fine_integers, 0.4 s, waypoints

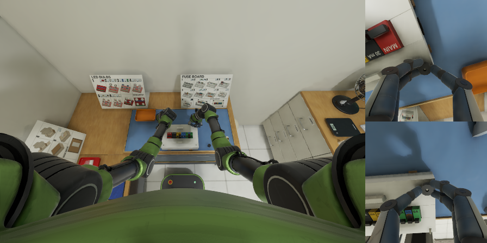R 538 -97 93, 0 -2 -100, 3 -100 2, 14, tips 0 -16 144, 12 16 146, -12 15 146. L 535 147 92, 0 -1 -100, 44 90 -1, 15, tips 0 16 144, 12 -14 145, -12 -17 146. Base. Head 0 63. Camera 97 1 1027, 45 0 -89, 0 -100 0
53774,-9748,9261,31256,507,66,1449,0,-1600,14408,1151,1581,14579,-1152,1538,14589,53456,14733,9152,7083,30577,-113,1452,0,1602,14393,1151,-1393,14505,-1152,-1726,14608,0,0,0,6,10984

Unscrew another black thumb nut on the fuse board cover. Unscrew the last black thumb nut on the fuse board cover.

53740,-9861,9366,26682,16629,73,0,0,-94,13808,1152,581,14179,-1151,438,14190,53582,14818,9451,-9516,29847,89,51,0,-118,13581,1152,-207,13995,-1151,-19,13886,1,-13,-3,17,10975
